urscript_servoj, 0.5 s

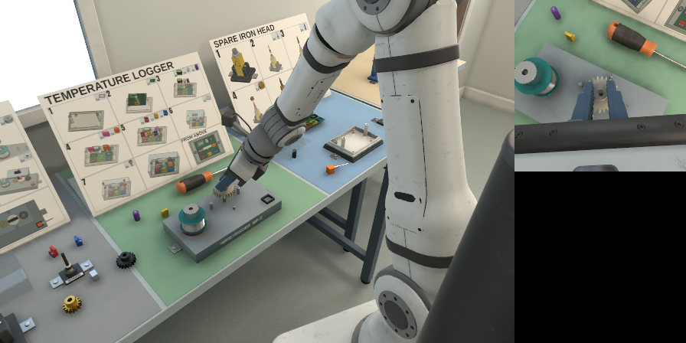R joints -8 16 131 84 25 60, 519 161 89, 38 48 -79, 79 -62 1, 17. Torso joints 412. Camera -158 328 644, 75 -28 -60, -36 -93 -1
servoj([-0.1437, 0.2794, 2.2947, 1.4588, 0.4377, 1.0467])
rq_move(217)
set_torso([0.412])

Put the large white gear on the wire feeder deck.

servoj([-0.1470, 0.3102, 2.3002, 1.5398, 0.4336, 0.9596])
rq_move(255)
